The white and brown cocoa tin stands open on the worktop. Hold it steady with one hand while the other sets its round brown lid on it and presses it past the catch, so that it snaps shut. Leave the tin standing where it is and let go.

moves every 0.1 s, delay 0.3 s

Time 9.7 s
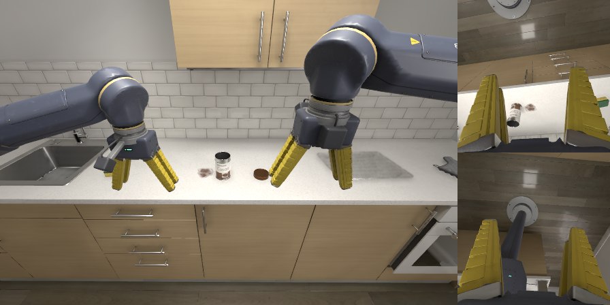C531 R540565324500600500600500496110e623520305 L444583341500600500400500504110e364545316

hold
R500502504501500500500 L500502504500498499500
R500506511502499501500 L500505511501494497500
R501512522504498501500 L500509520502489493500
R502517531506497502500 L501513529503485490500
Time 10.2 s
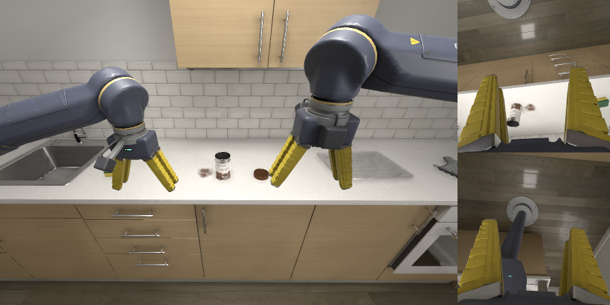C531 R540565324500600500600500496110e623520305 L444583341500600500400500504110e364545316

R501522540508496502500 L501517537503481487500
R502526548510495502500 L502520544502477485500
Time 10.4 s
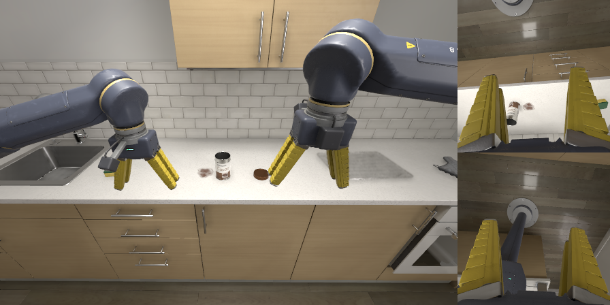C531 R540567327499600502600501497110e623520305 L444584344503600501400503498110e363547316

R502528552511495502500 L501522549501474483500
R502529554512495503500 L501522550500474482500
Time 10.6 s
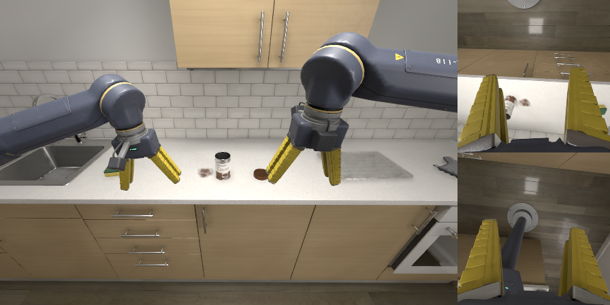C531 R540571335497600507600503499110e623523306 L444587351511599504402512486110e362551315

R502529554512495503500 L501522550499475481500
R502529554512495502500 L502522550497475480500e504539499
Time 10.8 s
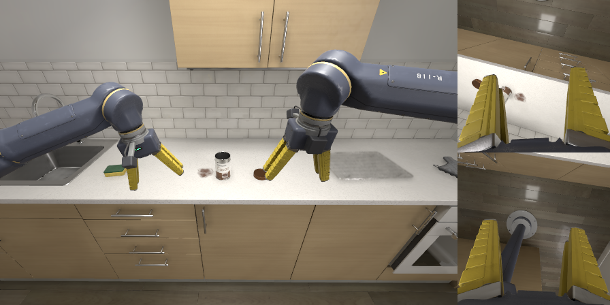C531 R541577346496599514600504503110e624527307 L444592361522597507408523469110e361558315

R502529554512495502500 L502523551496475479500
R502529554512496502500 L502523551495476479500
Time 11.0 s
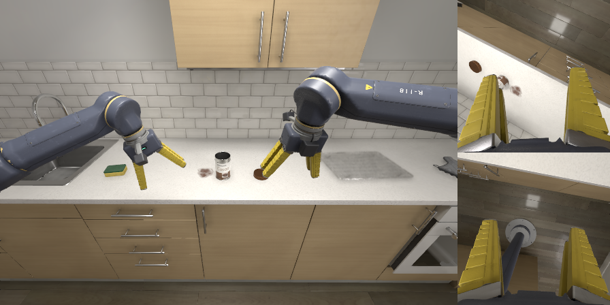C531 R541583357493597521600506507110e624531309 L444596371532594511419534452110e360565314

R502529554513496501500e495532510 L502522550493477479500
R502530553513495501500 L503522550492478478500
